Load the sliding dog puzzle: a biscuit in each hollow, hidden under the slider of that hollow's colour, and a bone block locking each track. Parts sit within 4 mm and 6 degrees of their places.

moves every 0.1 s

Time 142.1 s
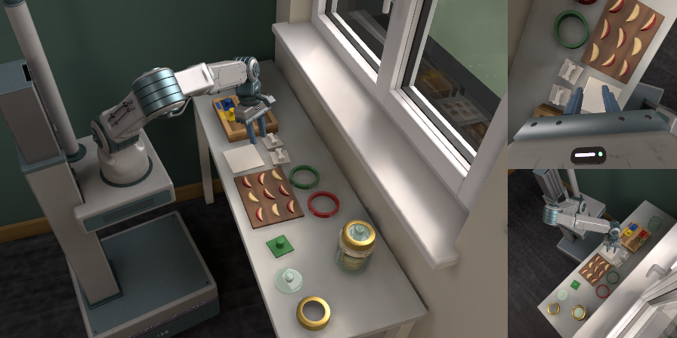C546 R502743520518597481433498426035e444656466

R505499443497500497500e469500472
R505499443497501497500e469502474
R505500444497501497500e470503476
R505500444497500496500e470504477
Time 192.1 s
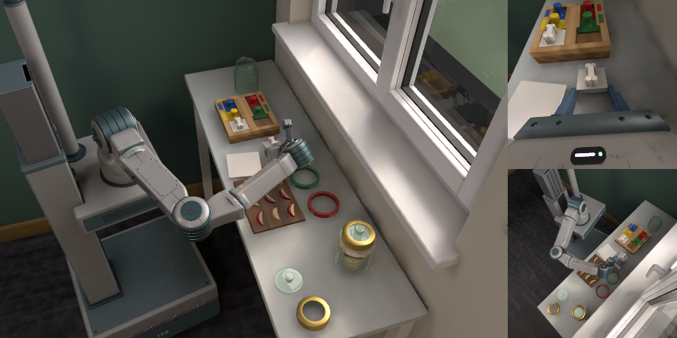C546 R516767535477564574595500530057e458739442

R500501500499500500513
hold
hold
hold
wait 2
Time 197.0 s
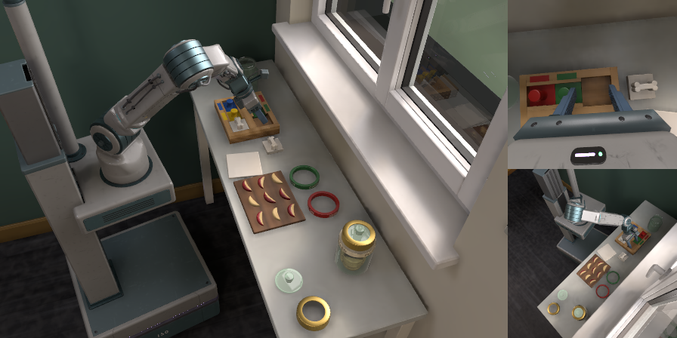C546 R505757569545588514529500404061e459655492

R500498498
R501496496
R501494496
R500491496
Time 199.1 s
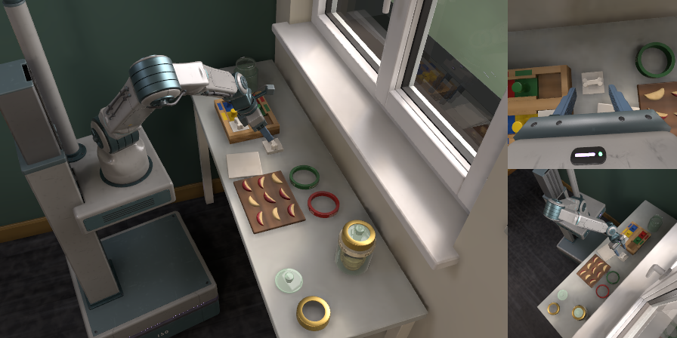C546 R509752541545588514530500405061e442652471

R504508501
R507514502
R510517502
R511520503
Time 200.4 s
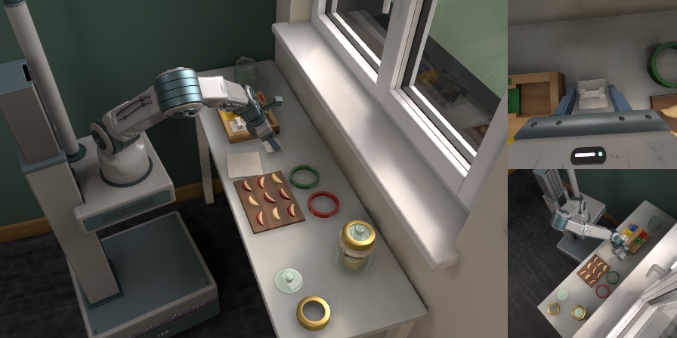C546 R515764542545588514530500405061e454660472

hold
hold
hold
hold
R500500500500500500504
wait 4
R500496500
R500490500
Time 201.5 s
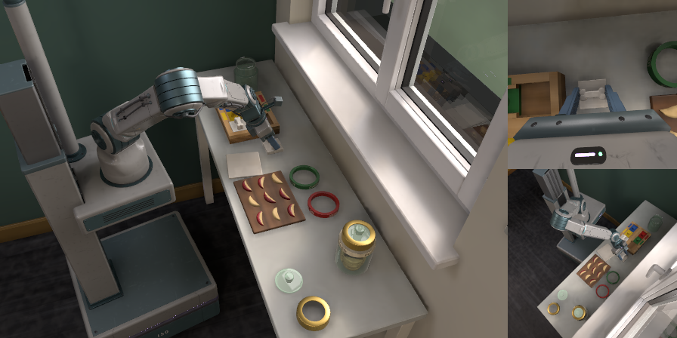C546 R515764542545588514530501405047e454660472

R500481500
R500474500
R499467503500500499500e481484500
R498466507500500498500e482485501
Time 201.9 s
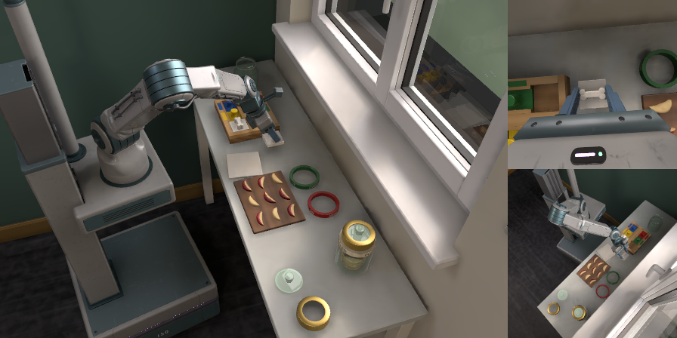C546 R515754543545588514530500404047e448655473

R494473518501500497500e488486509
R490482529501500497500e496488519
R487491538501500497500e504490526
R486497541e510493529
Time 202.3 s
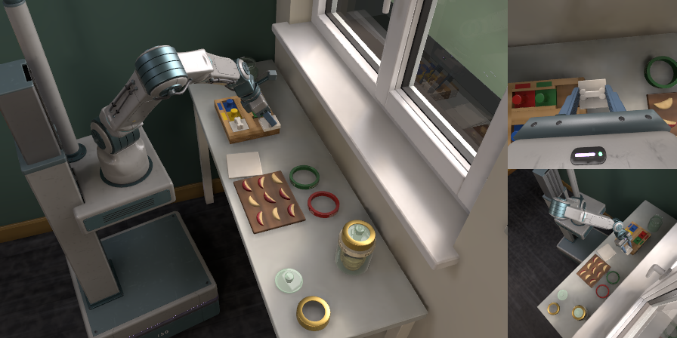C546 R512746553549586515530500404047e446650479

R487503538501500498500e513497528
R489508532501500498500e514501524
R492511521501500498500e513504517
R496512511
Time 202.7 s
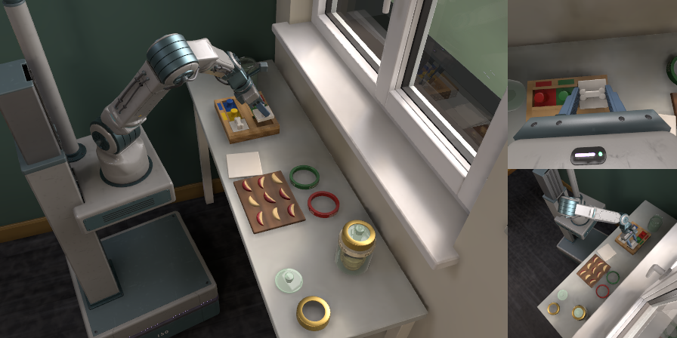C546 R507748566551585516529500404047e451649489

R499509504
R500506501500500499500
R499503500
R499502500
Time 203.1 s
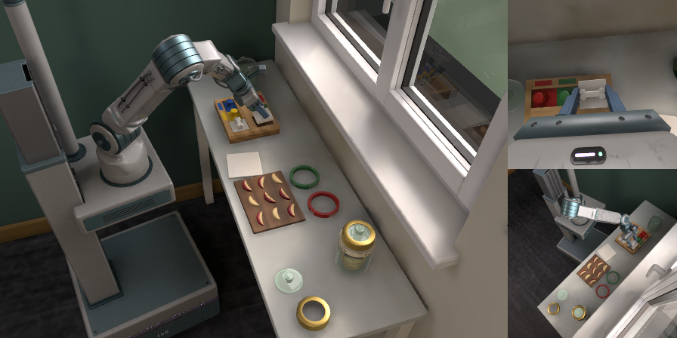C546 R507751568552584516530500404047e453651491

hold
hold
hold
R501501500500501500500
R501503500
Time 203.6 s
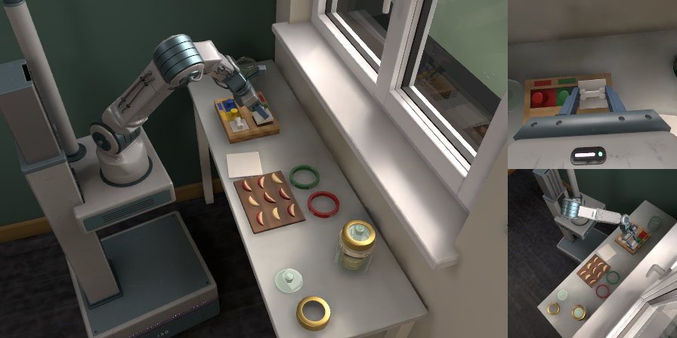C546 R507752567552584516529500404047e454651491

R500505500
R500504499
R500503500
R500503500
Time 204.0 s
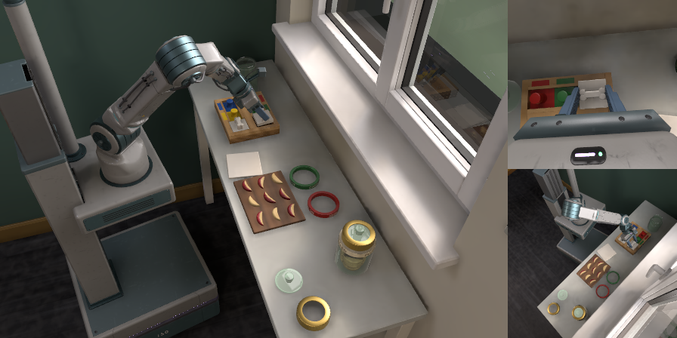C546 R507753567552584516529500404047e455652491

R499503500
R499503500
R499503500500500501500
R500505500500500502500
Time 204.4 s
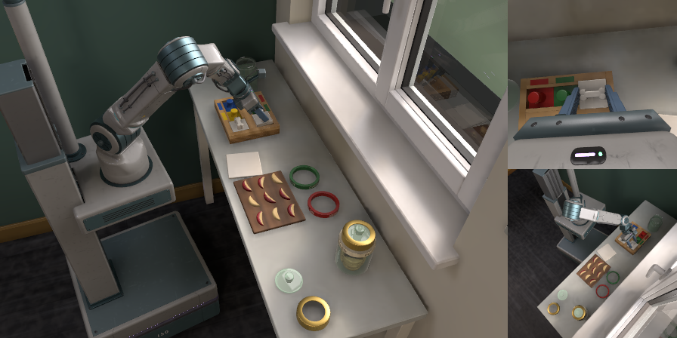C546 R507755567552584516529500404047e456652491

R501505500499500503500
R501506500499500504500
R501505500499500505500
R501505500499500504500
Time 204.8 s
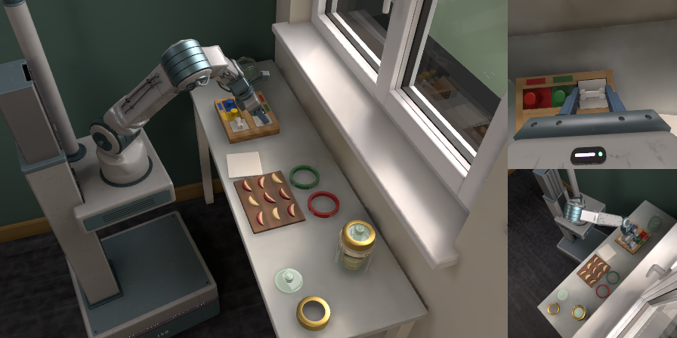C546 R507757567546587515529501404047e458654491

R501504500
hold
hold
R500500500
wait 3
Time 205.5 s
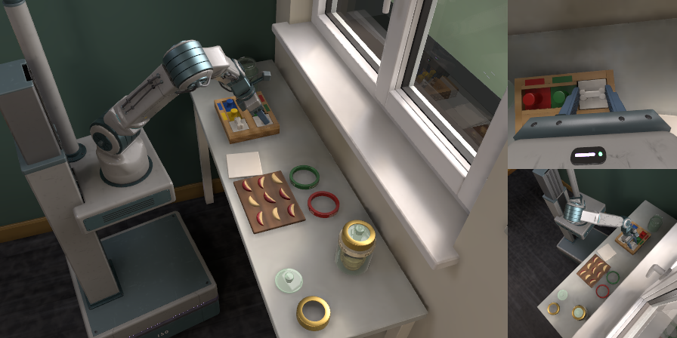C546 R507758567546588514529501404047e458655491

R500500500500500500510
R500500500500500500509
hold
R499497500
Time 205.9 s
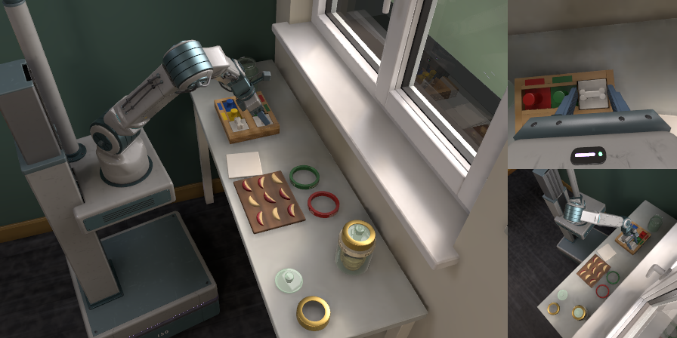C546 R507758567545588514529501404056e458655491

R498493499
R497485499
R496478499
R494470499
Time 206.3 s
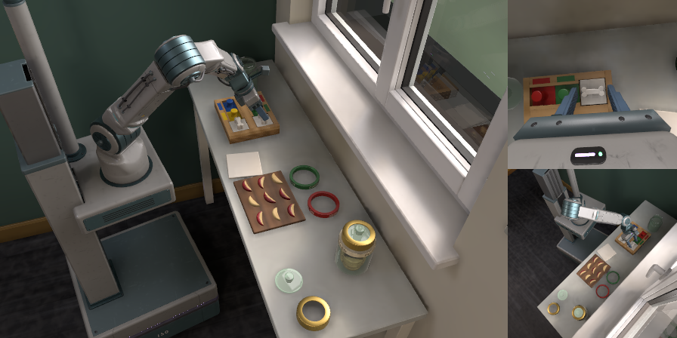C546 R506751567546588514529501404056e454651491

R490464499e475483492
R480463500e470482492
R469466501499500501514e466481494
R461474503e467482498
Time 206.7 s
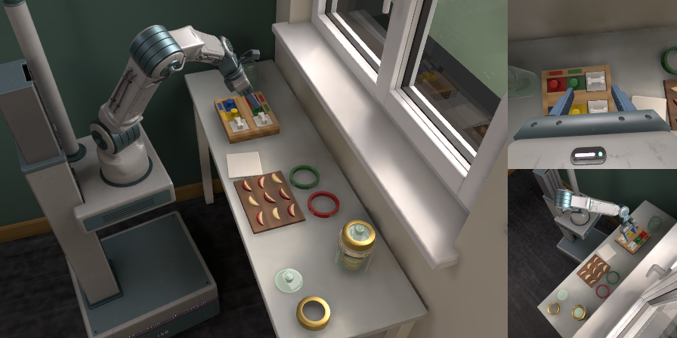C546 R496736567545588514529500404070e442644488

R460483505e472485500
R467492504
R476495503
R486497502
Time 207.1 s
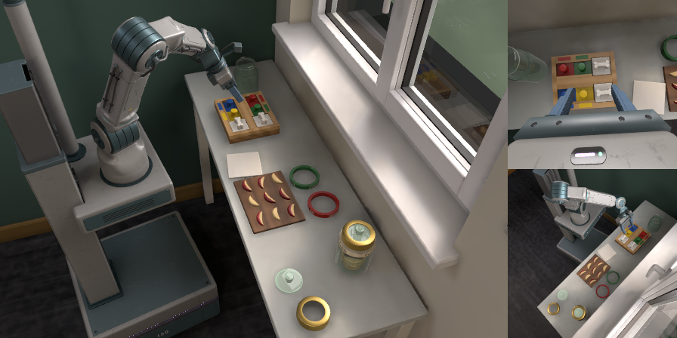C546 R484733569545588514529500404070e433639488

R493499501
hold
R499500500
hold
hold
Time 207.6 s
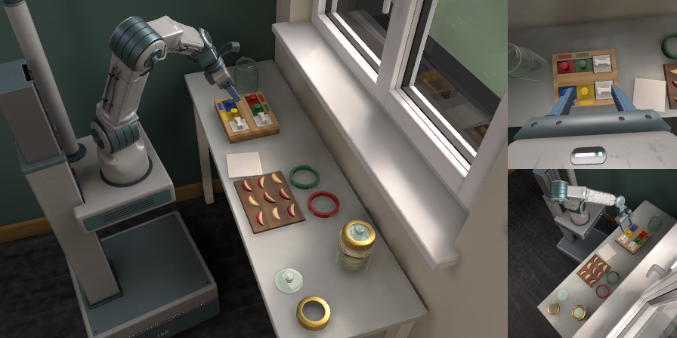C546 R483732569545588514529500404070e432639488

R504501499500500500491
R508503498
R515507496
R521510494
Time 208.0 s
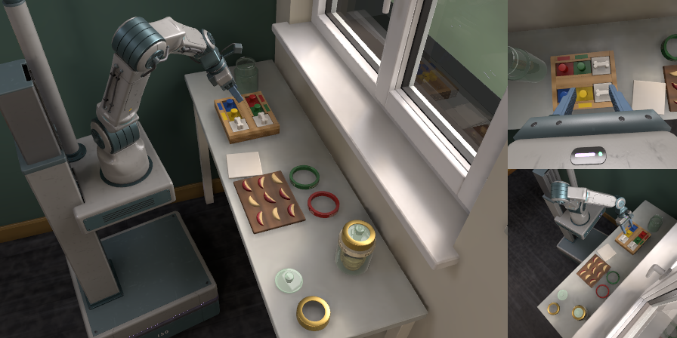C546 R486734568545588513529500404061e433639488

R527514492
R530517493
R527519495
R521520498
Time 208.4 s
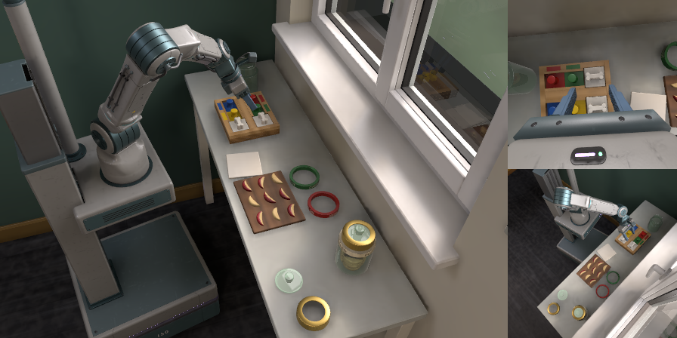C546 R497741566545588513529500404061e441643489

R514517500
R508512502
R503506501
R501503500
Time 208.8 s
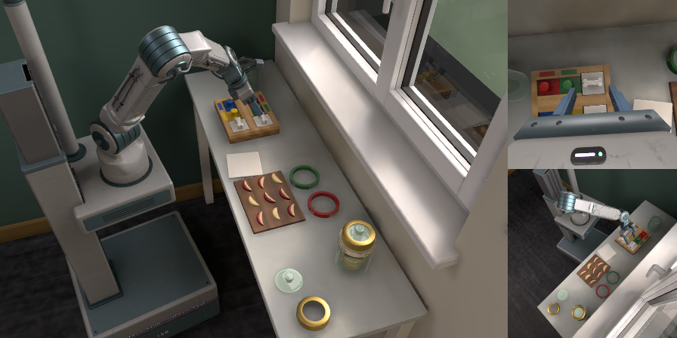C546 R501746566545588513529500404061e446646490

Re503503497
hold
hold
hold
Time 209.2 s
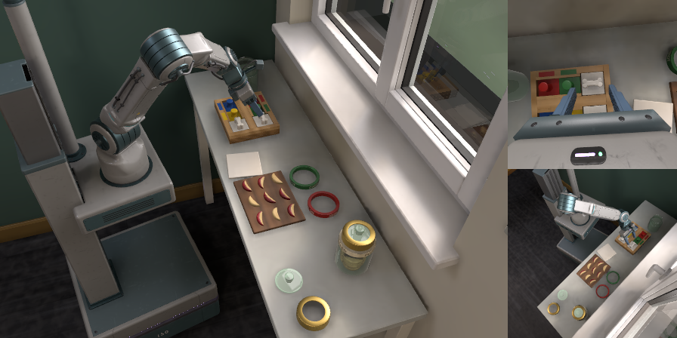C546 R501746566545588513529500404061e447646490

R502503501500499500500
R504507501
R507512502
R509516503
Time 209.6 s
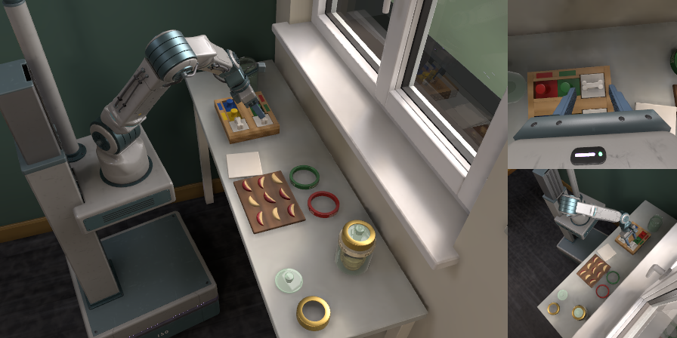C546 R503749566545588514530500404061e450648490

R510518504
R509517503
R507514502
R505510502
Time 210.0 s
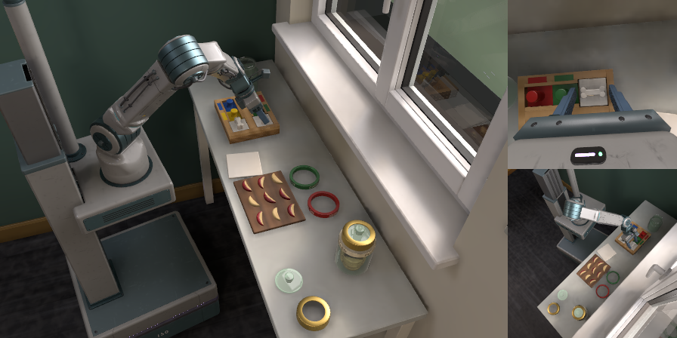C546 R507756567545588514530500404061e456652492

R503505501
R501502500
hold
hold
hold
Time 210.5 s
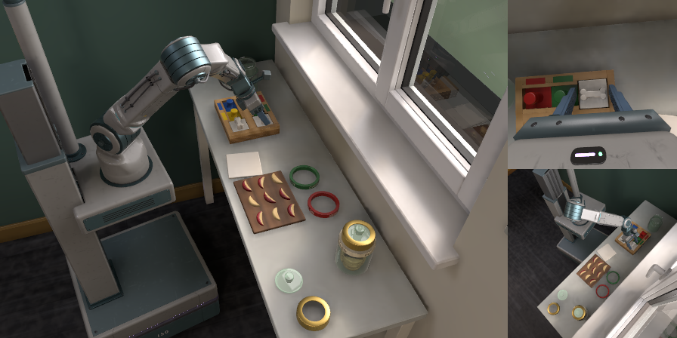C546 R507757568545588514530500404061e457653493

R500500500500500500479
hold
hold
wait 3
R500497500500500500504
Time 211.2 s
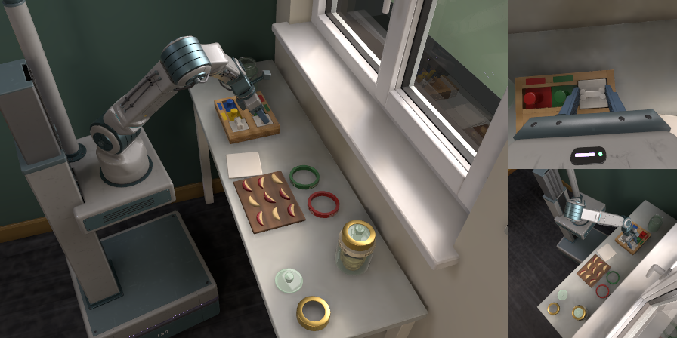C546 R507757568545588514530500404047e457653493

R500493500
R500487500
R501482499e490494494
R501479497e488493491
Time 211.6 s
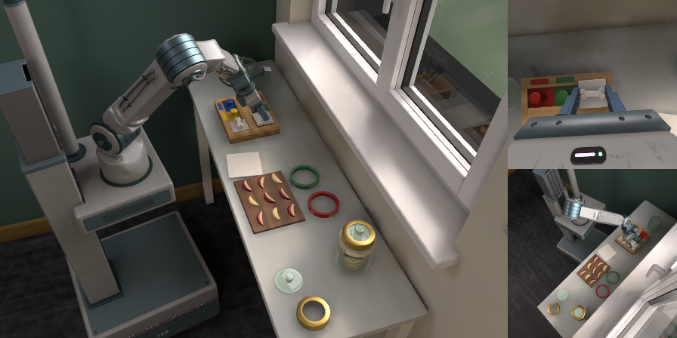C546 R507753568545588514530500404047e454651492

R502481492e487493489
R506488482
R509496472
R512501463
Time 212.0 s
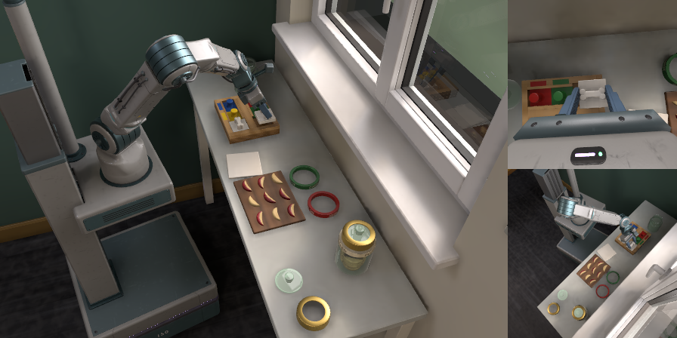C546 R509747563545588514530500404047e449649486

R513503459
R512510462e495507474
R510518468
R507525479
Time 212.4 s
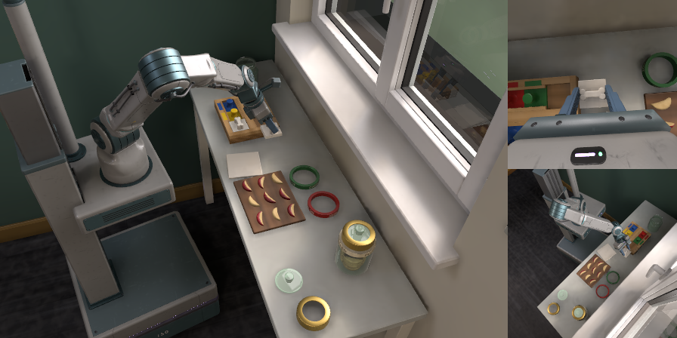C546 R514751546545588514530500405047e447652476

R504526488500500500500
R501523496
R500519498
R500514499
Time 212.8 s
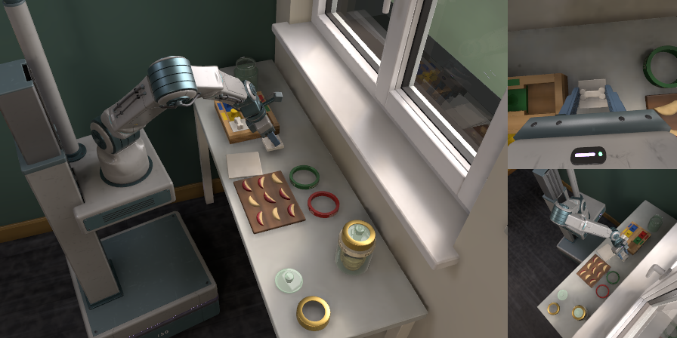C546 R515760543545588514530500405047e451655476

R500510500
R500505500
R500502500
hold
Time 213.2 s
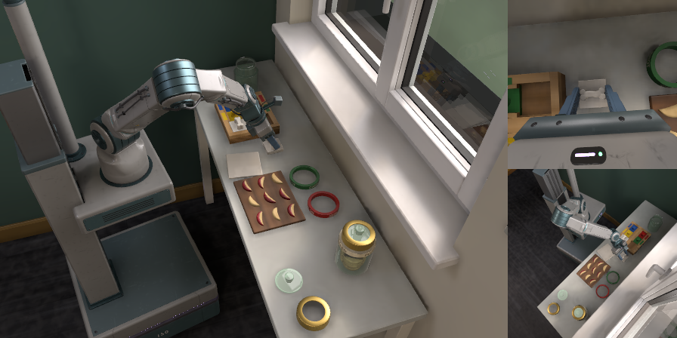C546 R515764542545588514530500405047e453657476

hold
R500500500500500500510
hold
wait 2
R500498500
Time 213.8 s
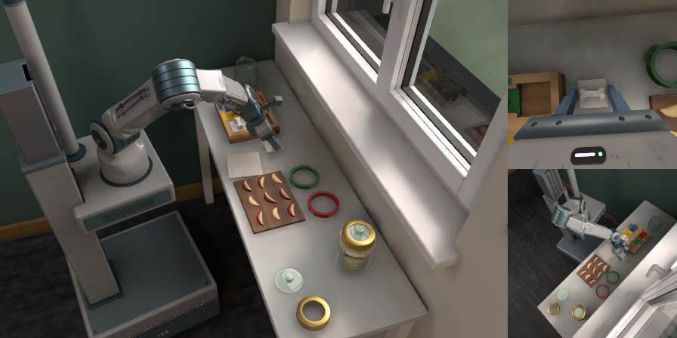C546 R515764542545588514530500405057e453657476

R499494500
R498486499e490493498
R496477499e482488497
R494470500e477484499
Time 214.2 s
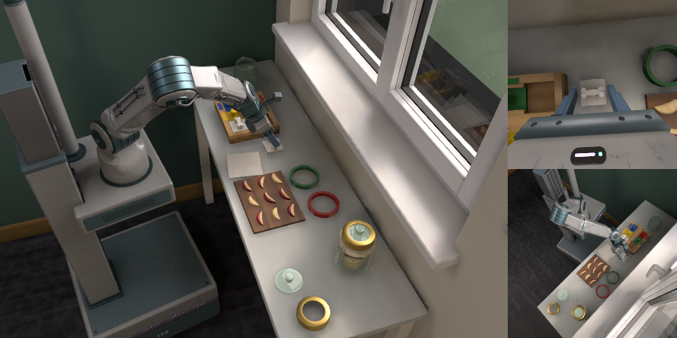C546 R514759542545588514530500405057e449654475

R492466503e476482501
R490470512500500500479e482484506
R486480525
R483490538
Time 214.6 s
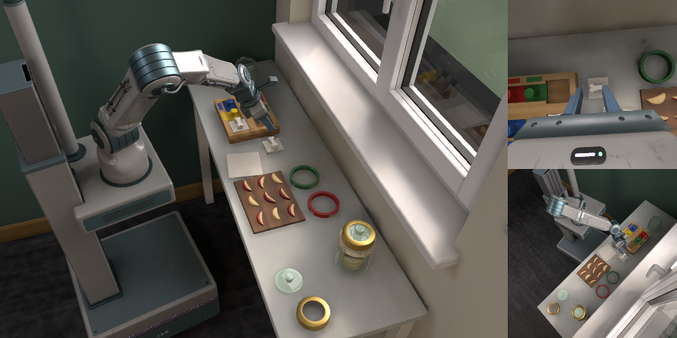C546 R510747547545588514530500404036e442648478

R480496545
R480499547e512496532
R479500548e514498533
R481501546e514501532
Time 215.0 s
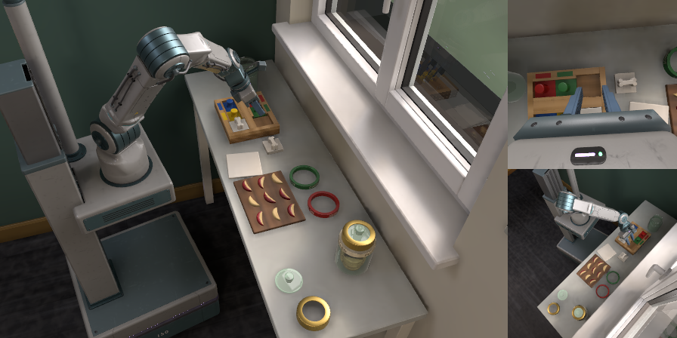C546 R503746563545588514530500405036e446645491

R485503541e514503530
R491505531e515506523
R496508521
R500507512
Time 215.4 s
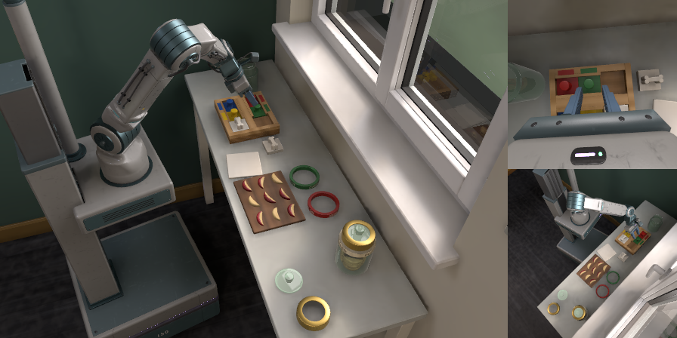C546 R498748579545588514530500405036e452647501

R501505505
R501502501
hold
hold
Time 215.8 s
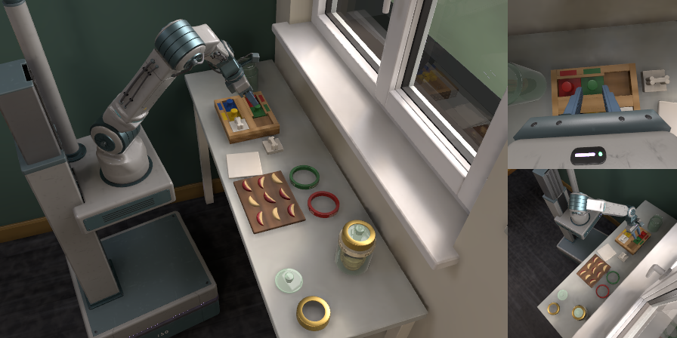C546 R498749581545588514530500405036e453648502

hold
R502504501
R504508502500501500500
R507514502
R509517503
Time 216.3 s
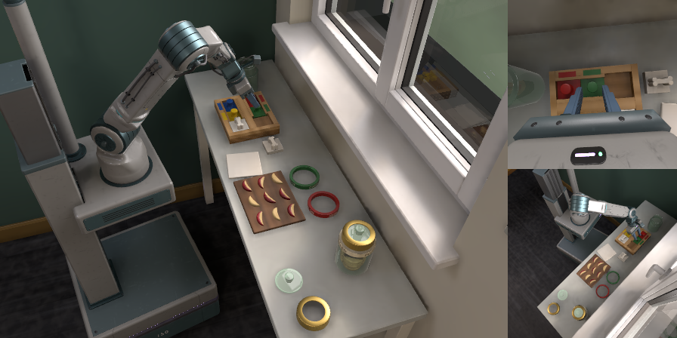C546 R499751581545588514529500404036e456650504

R509517503
R507513502
R504508501
hold
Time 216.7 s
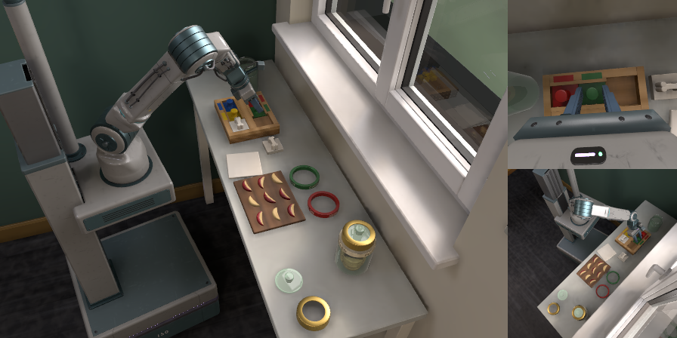C546 R503758582545588514529500404036e460653506

hold
R500500500
R500500500500500500482
hold
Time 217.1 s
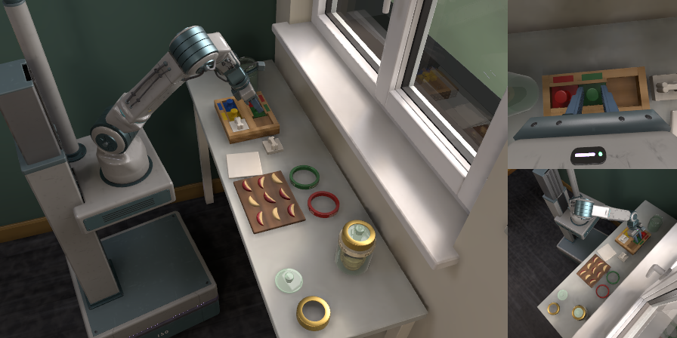C546 R503758582545588514529500404023e461654506

hold
hold
R500500498
R501500495
R503500490
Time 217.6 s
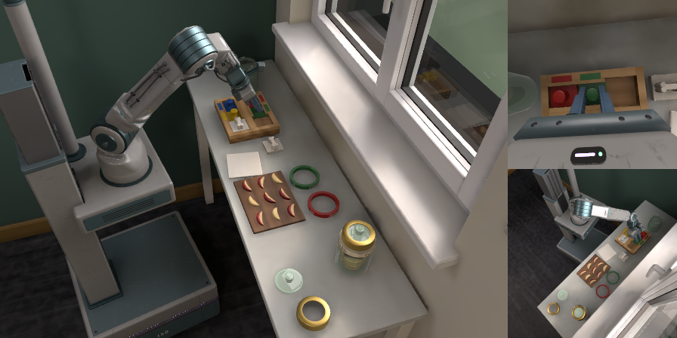C546 R503758581545588514529500404023e460653505

R505500484e497499487
R507500479e495499483
R507500478e494498483
R506500480
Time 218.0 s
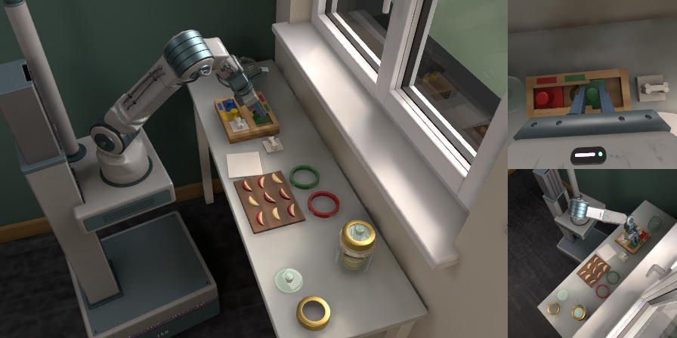C546 R505758574545588514529500404023e459653499

R504500485
R503500490
R502500495
R501500497
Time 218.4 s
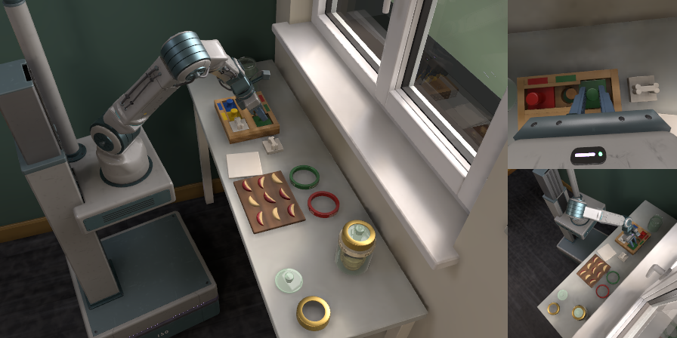C546 R507758569545588514529500404023e457652497

hold
R500500500
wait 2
R500500500500500500510
hold
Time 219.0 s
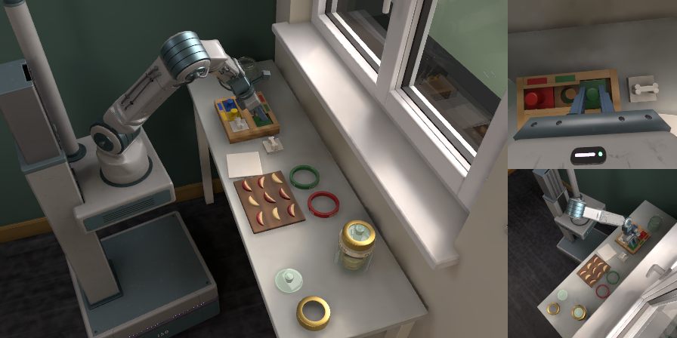C546 R507758569545588514529500404024e457652496

hold
hold
R500498500
R499494500
R498488500
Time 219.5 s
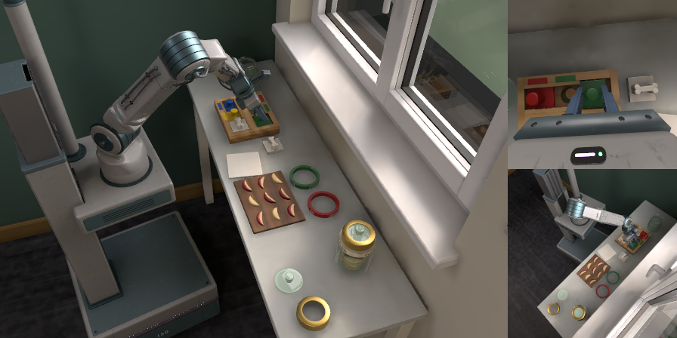C546 R507757569545588514529500404033e456651496

R497483499
R497482503
R496485510500500499500
R496490520501500498467
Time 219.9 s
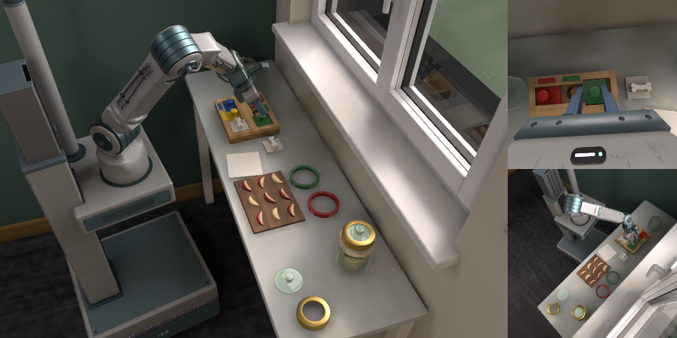C546 R505751571545588514529500404033e452648497

R495496526501500498500e507502515
R496504525e513507516
R497514520500499499500e516510516
R498520513e516511514
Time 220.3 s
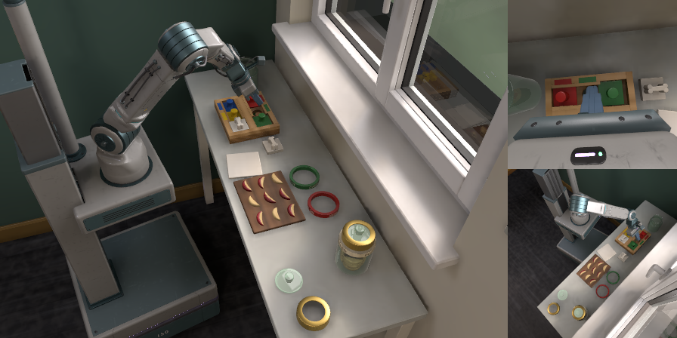C546 R504751579547587514529500404000e456650503

R499522506500500499500e516512510
R500519501
R500515499
R500509500
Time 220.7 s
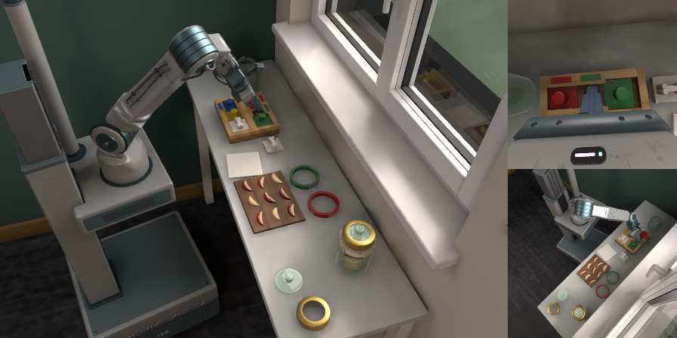C546 R504759582548587514529500404000e461654506

R500505500
R500502500
hold
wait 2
R500501500
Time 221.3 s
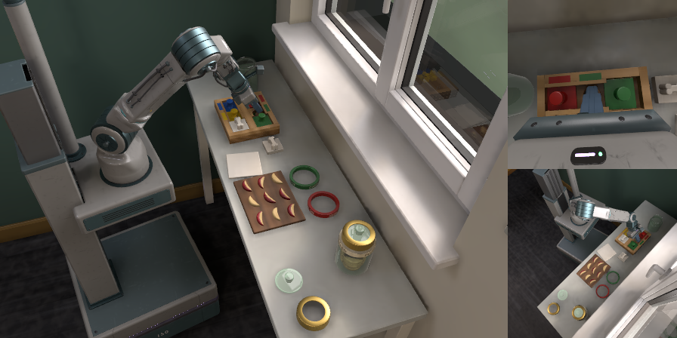C546 R504761582548587515529500404000e462655507

R500503500
R500504500
R500503500
R500502500
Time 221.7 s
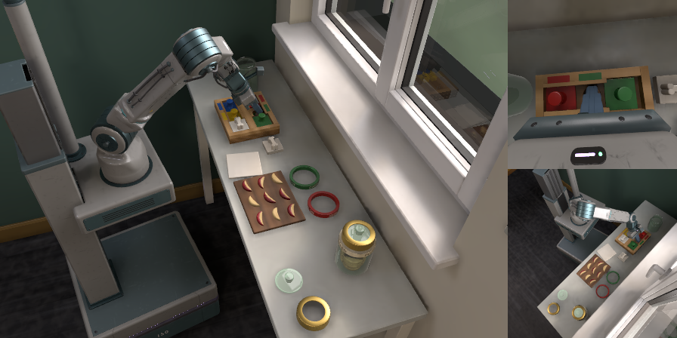C546 R504762582548587515529500404000e463655507

R500502500
hold
R500501500
R500500500
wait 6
R500501500
R499501500
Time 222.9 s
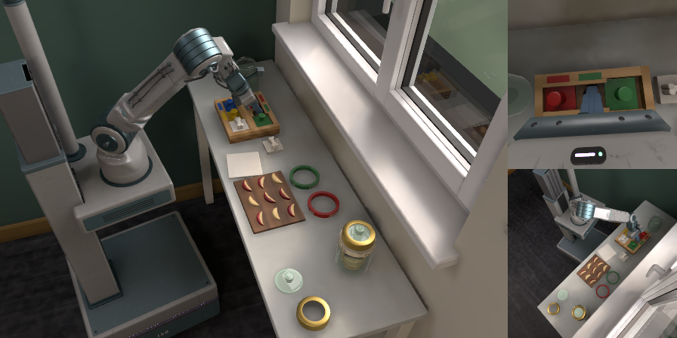C546 R504763582548587515529500404000e463656507

R498501501
R497501502
R497501502
R497501501
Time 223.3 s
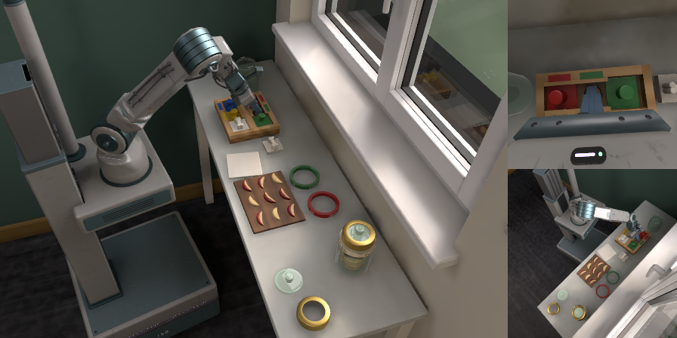C546 R503763582548587515529500404000e463656508

R498501501
hold
hold
hold
R500497500
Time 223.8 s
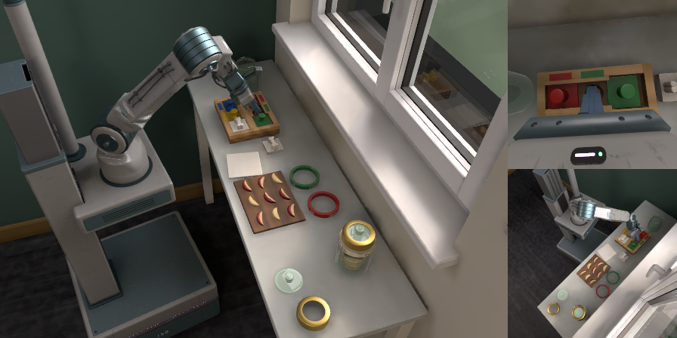C546 R502763583548587515529500404000e463656508

R500493500
R500485499
R500479500
R498474503
